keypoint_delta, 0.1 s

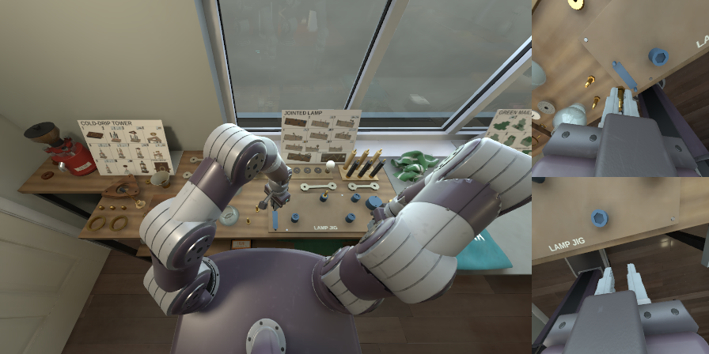R 418 666 239, 0 100 0, 100 0 -5, 26. L 40 680 342, -2 100 0, 66 1 -75, 11. Base. Head 0 54. Camera 816, 0 81 58, 100 0 0

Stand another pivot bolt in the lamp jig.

R500500500 L553503493494499507510500492
